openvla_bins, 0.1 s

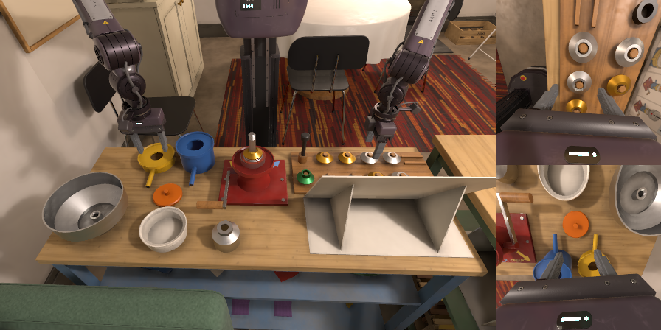R -278 -50 808, 4 71 71, -100 8 -1, 60. L 418 -61 927, 4 71 70, -4 71 -71, 76. Base. Camera 691, -4 -71 -70

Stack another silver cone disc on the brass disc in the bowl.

128 128 128 128 128 128 139 128 135 133 128 128 128 177 128 128 128
